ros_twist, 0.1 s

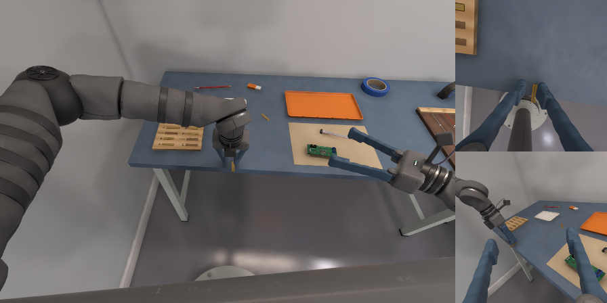R 393 -332 187, 69 70 -18, 69 -71 -14, 124. L 484 -49 30, 18 -3 -98, -15 -99 0, 20. Camera 93 -6 617, 58 -5 -81, -8 -100 0

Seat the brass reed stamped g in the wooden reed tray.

right_twist: {linear: {x: 0.000, y: 0.000, z: 0.000}, angular: {x: 0.00, y: 0.00, z: 0.00}}
right_gripper: {position: 0.124}
left_twist: {linear: {x: -0.078, y: -0.002, z: -0.027}, angular: {x: 0.07, y: 0.44, z: -0.01}}
left_gripper: {position: 0.024}
